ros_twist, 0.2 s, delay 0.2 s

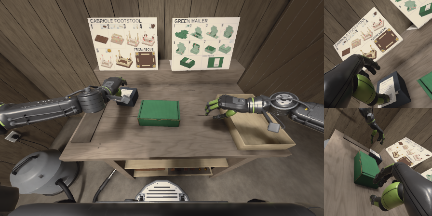R 404 -230 1007, 17 39 -90, 36 83 43, 26, tips 15 26 124, 24 68 126, 6 67 125, -10 40 66, -22 39 59. L 538 201 1035, 51 -3 -86, -86 7 -51, 63, tips 15 -8 126, 22 -89 127, 4 -84 127, -12 -58 113, -26 -64 107. Base. Head 0 49. Camera 100 -1 1402, 66 0 -75, 0 -100 0

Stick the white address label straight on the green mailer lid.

right_twist: {linear: {x: 0.000, y: 0.000, z: 0.000}, angular: {x: 0.00, y: 0.00, z: 0.00}}
right_gripper: {position: 0.026}
right_thumb: {thumb_x: 0.000, thumb_y: 0.000, thumb_z: 0.000}
right_index: {index_x: 0.000, index_y: 0.000, index_z: 0.000}
right_middle: {middle_x: 0.000, middle_y: 0.000, middle_z: 0.000}
right_ring: {ring_x: 0.000, ring_y: 0.000, ring_z: 0.000}
right_little: {little_x: 0.000, little_y: 0.000, little_z: 0.000}
left_twist: {linear: {x: 0.000, y: 0.000, z: 0.000}, angular: {x: 0.00, y: 0.00, z: 0.00}}
left_gripper: {position: 0.096}
left_thumb: {thumb_x: 0.000, thumb_y: 0.000, thumb_z: 0.000}
left_index: {index_x: 0.000, index_y: 0.000, index_z: 0.000}
left_middle: {middle_x: 0.000, middle_y: 0.000, middle_z: 0.000}
left_ring: {ring_x: 0.001, ring_y: -0.002, ring_z: -0.012}
left_little: {little_x: 0.000, little_y: 0.001, little_z: -0.022}
cmd_vel: {linear: {x: 0.000, y: 0.000}, angular: {z: 0.00}}
head: {pan: 0.00, tilt: 0.00}
